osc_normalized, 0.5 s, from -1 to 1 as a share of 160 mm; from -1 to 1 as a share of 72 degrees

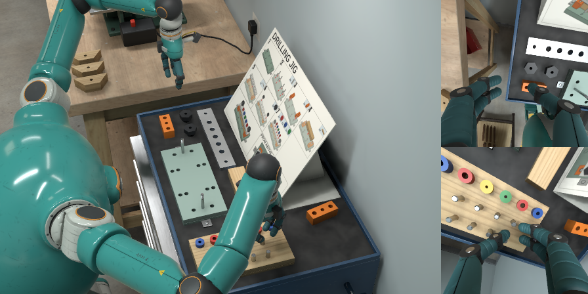R 459 -306 73, 8 8 -99, 91 41 11, 14, tips 0 -16 145, 12 15 146, -12 15 146. L 434 269 127, 1 0 -100, 0 -100 0, 43, tips 0 31 145, 12 -29 147, -12 -29 147. Base. Camera 9 -1226 1313, 25 68 -69, 93 -36 -2

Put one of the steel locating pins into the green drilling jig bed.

[-0.003, 0.018, -0.076, 0.000, 0.000, 0.000, 0.77, 0.000, 0.000, 0.000, 0.000, 0.000, 0.000, 0.000, 0.000, 0.000, 0.000, 0.000, 0.000, 0.000, 0.000, 0.000, 0.31, 0.000, 0.000, 0.000, 0.000, 0.000, 0.000, 0.000, 0.000, 0.000, 0.000, 0.000, 0.000]
